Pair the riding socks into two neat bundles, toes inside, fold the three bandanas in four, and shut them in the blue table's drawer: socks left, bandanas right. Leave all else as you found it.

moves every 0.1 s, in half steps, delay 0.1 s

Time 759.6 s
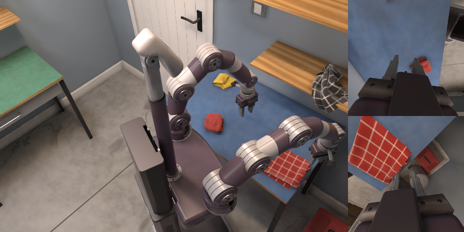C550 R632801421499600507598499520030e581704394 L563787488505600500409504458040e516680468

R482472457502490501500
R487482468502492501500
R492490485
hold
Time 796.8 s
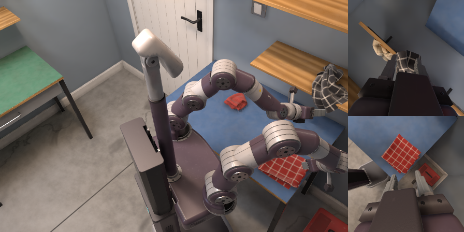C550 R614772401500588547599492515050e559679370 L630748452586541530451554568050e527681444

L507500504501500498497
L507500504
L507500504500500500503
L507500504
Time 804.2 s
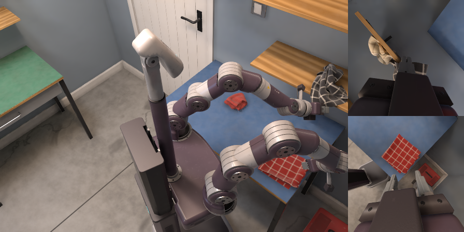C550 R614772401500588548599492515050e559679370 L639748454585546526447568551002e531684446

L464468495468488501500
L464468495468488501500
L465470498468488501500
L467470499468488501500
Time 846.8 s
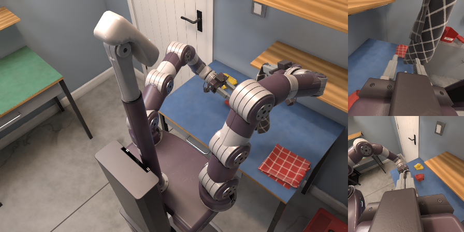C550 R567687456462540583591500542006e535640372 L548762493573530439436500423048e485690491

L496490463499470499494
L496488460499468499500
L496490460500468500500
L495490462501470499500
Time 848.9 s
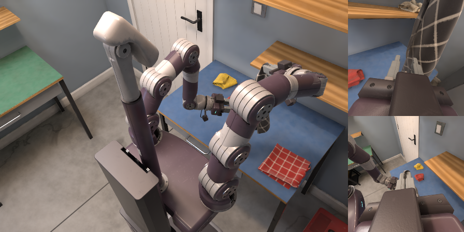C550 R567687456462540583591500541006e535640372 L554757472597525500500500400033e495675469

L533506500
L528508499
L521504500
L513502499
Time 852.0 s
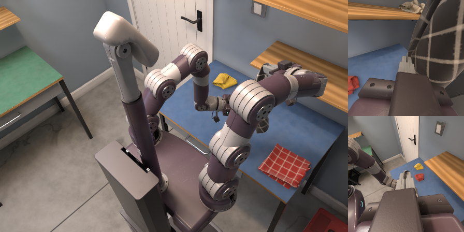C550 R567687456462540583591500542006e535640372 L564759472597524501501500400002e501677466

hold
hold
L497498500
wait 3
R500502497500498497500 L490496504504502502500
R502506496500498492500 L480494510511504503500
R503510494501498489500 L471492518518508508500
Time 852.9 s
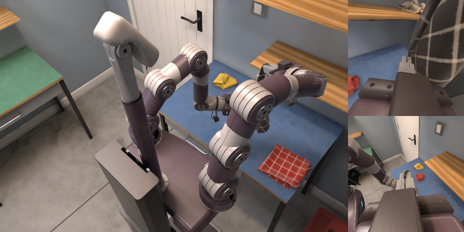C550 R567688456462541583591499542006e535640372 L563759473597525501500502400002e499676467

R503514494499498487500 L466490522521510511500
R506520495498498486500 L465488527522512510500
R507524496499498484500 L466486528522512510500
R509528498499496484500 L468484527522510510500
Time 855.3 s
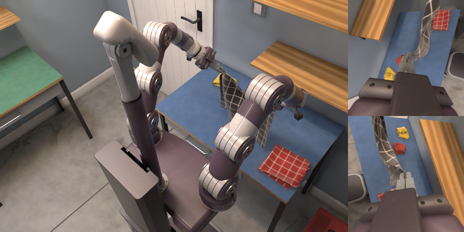C550 R583737464493572569572456553006e548651388 L533737514569572494448544427002e469653469

hold
hold
L499498496500502500500
L500498494
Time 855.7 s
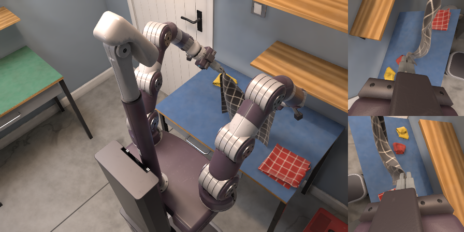C550 R583737464493572569573456553006e548651388 L533737514569572494448544427002e469653469

hold
L500498497
hold
hold
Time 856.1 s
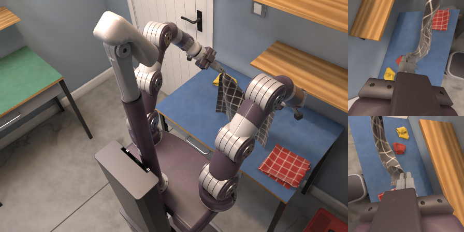C550 R583737464493572569573456553006e548651388 L534737514569572493447544427002e470653469

hold
hold
hold
hold
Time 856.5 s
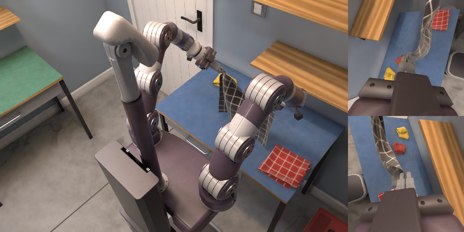C550 R583737464493572569573456553006e548651388 L534737514569572493447544427002e470653469

hold
hold
hold
hold
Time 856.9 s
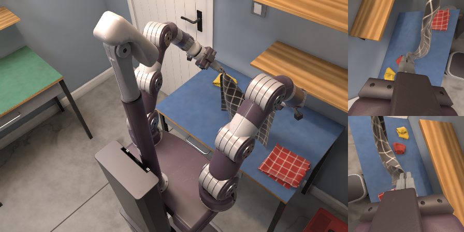C550 R583737464493572569573456553006e548651388 L534737514569572493447544427002e470653469

hold
hold
hold
hold
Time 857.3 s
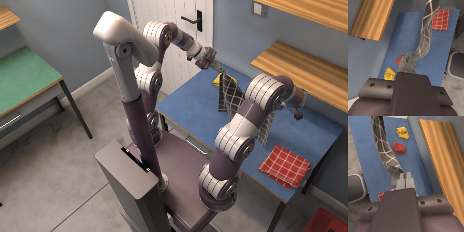C550 R583737464493572569573456553006e548651388 L534737514569572493447544427002e470653469

hold
hold
hold
hold
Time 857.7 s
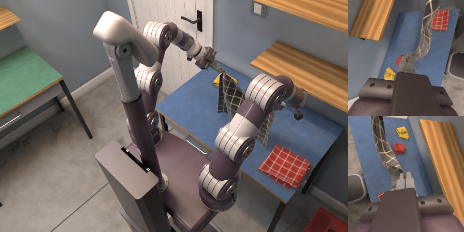C550 R583737464493572569573456553006e548651388 L534737514569572493447544427002e470653469

hold
hold
hold
hold
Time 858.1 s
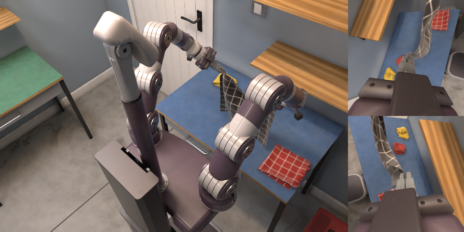C550 R583737464493572569573456553006e548651388 L534737514569572493447544427002e470653469

R499498499 L496498501
R500498500499500499500 L493498507500500503500
R501498501 L491498511501500504500
R501498501496500498500 L491498514
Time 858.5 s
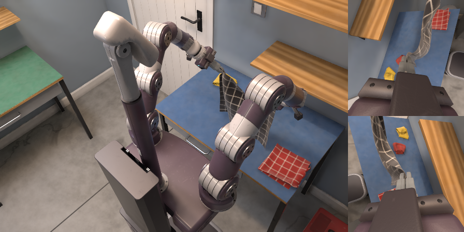C550 R583737465494572569573456553006e548651388 L533737515569572493447544427002e469653469

R503498500 L489496515503500503500
R503498500499500499500 L489496512
R501500499499500499500 L493498507500500503500
L496498504
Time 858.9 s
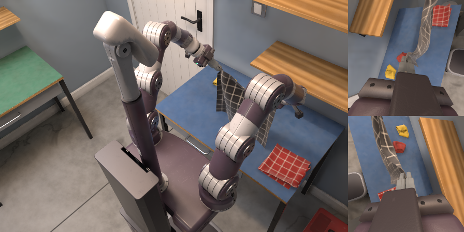C550 R584737465494574567572456554006e548651389 L531737518567574494446543428002e469653471

L497498503501500501500
R499498499
hold
hold
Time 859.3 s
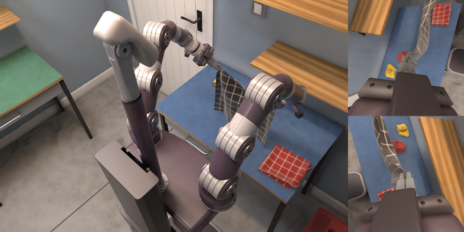C550 R584737465495574567572457554006e548651389 L530737519566575494446543428002e469654471

hold
hold
hold
hold
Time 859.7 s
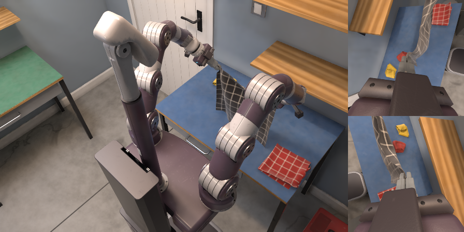C550 R584737465495574567572457554006e548651389 L531737519566575494446543428002e469654471

hold
hold
hold
hold
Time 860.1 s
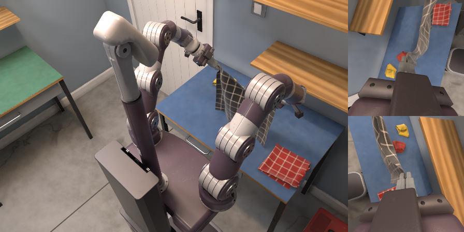C550 R584737465495574567572457554006e548651389 L531737519566575494446543428002e469654471

hold
hold
hold
hold
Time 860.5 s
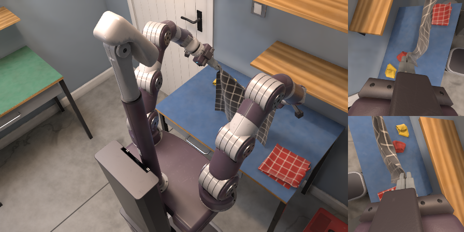C550 R584737465495574567572457554006e548651389 L531737519566575494446543428002e469654471

hold
hold
hold
hold
R503498497497500500500 L499498501
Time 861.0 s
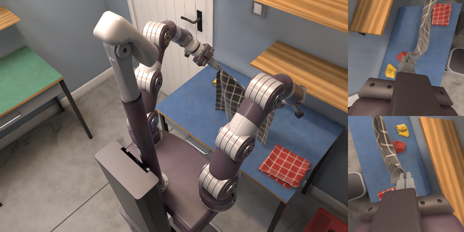C550 R584737465495574567572457554006e548651389 L531737519566575494446543428002e469654471

R506498500 L498498507500500503500
R507498502496500498500 L498498510501500504500
R507498502 L498498510
R507498499496500498500 L498498510503500503500
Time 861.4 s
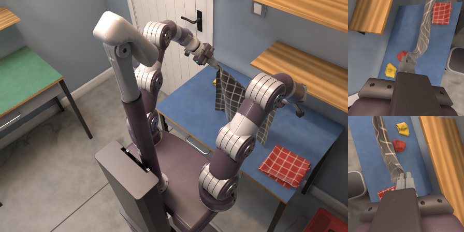C550 R585737466495576565572458555006e548651390 L530737521565576495445542428002e469654472

R506498497 L497498508
L498498504
R500498500
hold
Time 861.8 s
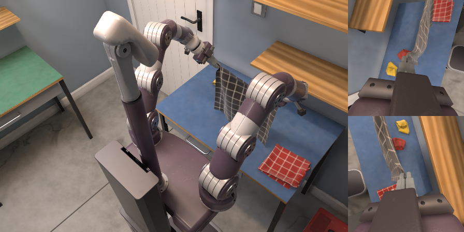C550 R586737466495577564572458556006e549652390 L530737523564577495444542428002e469655473

hold
hold
hold
hold
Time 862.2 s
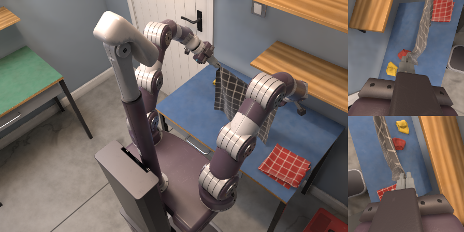C550 R586737466495577564572458556006e549652390 L530737523564577495445542428002e469655472

hold
hold
hold
hold
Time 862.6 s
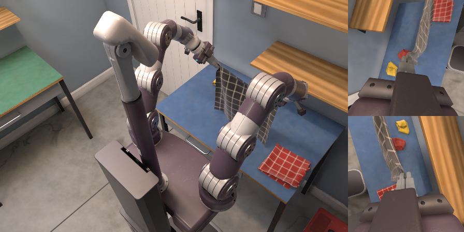C550 R586737466495577564572458556006e549652390 L530737523564577495445542428002e469655472

hold
R492506488497500500500 L488506492500502503500
R483518478496500501500 L478518485500502506500
R474528472494500503500 L469528477498500507500
R469536469494500503500 L463536471497500508500
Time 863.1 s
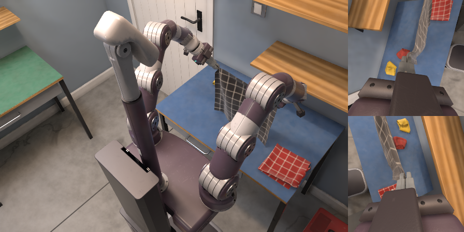C550 R584740464495578562572460557006e548651390 L527740521562578495443541428002e469654472

R466540466493500504500 L465540470497502508500
R466544466491498505500 L468542467494504508500
R468546467493496507500 L469544466494502508500
R469546469494498505500 L469544469495502507500
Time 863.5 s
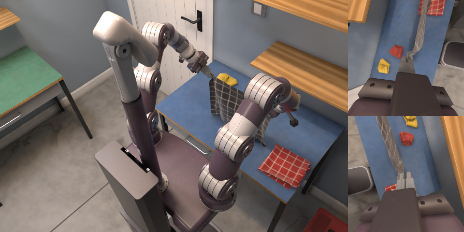C550 R577749457492581558573465559006e548652390 L520749514558581491440535428002e468655473

R470544467493498504500 L468544467495502507500
R468544467491498505500 L468544467494502508500
R468546467491498505500 L469544469495502510500
R469546469491498505500 L469546469495502510500
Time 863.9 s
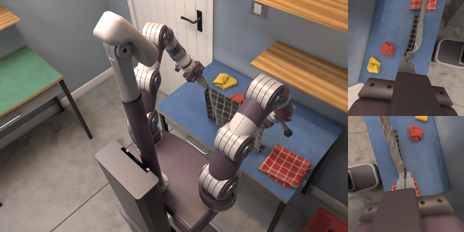C550 R571759450488584553573471562006e549655392 L513759508553584487438529427002e467657475

R470546470491498505500 L469546469494502508500
R469546469493498507500 L469546469494504508500
R469546469493498507500 L470544470495504510500
R470544467491496505500 L469544469495502510500
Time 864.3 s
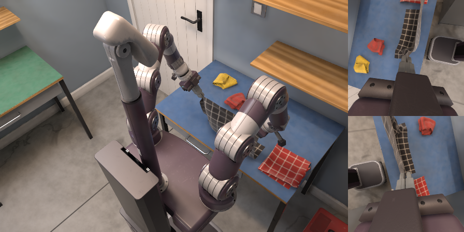C550 R564770444483586548573478564006e552659394 L507770502548586483434522428002e468661479

R470546467491496505500 L469546469495502510500
R469546469491498505500 L469546469495502510500
R469546469490498507500 L470544470495502510500
R469544469490498507500 L469544469494502511500
